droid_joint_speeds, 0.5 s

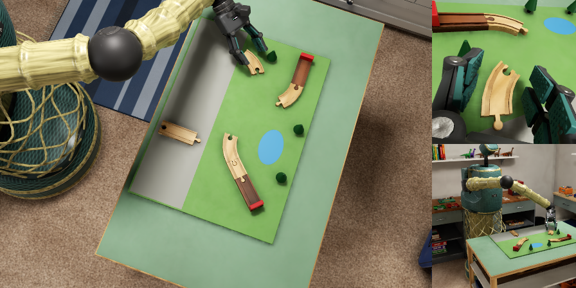R joints 103 -12 53 76 65 89 130, 850 184 58, 66 -52 -54, -62 -79 0, 60. Torso joints 599. Camera 840 -532 1409, -2 29 -96, 98 21 4

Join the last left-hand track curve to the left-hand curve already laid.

[-0.03, 0.00, -0.02, -0.02, -0.02, -0.02, 0.00, 0.47, 0.000]
